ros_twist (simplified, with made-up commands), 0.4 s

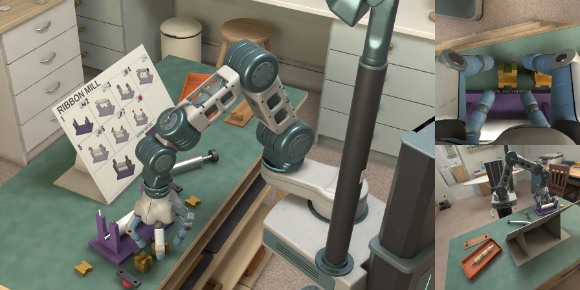R 269 423 45, 0 0 -100, 59 81 0, 64, tips 0 -40 158, 43 0 158, 0 43 158, -43 0 158. Base. Camera -579 1028 1090, 59 -55 -59, -67 -74 2

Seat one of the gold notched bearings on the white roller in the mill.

twist: {linear: {x: -0.001, y: 0.000, z: -0.024}, angular: {x: 0.00, y: 0.00, z: 0.00}}
gripper: {position: 0.025}
thumb: {thumb_x: 0.000, thumb_y: 0.020, thumb_z: 0.000}
index: {index_x: -0.026, index_y: 0.000, index_z: 0.000}
middle: {middle_x: 0.000, middle_y: -0.026, middle_z: 0.000}
ring: {ring_x: 0.026, ring_y: 0.000, ring_z: 0.000}
cmd_vel: {linear: {x: 0.000, y: 0.000}, angular: {z: 0.000}}
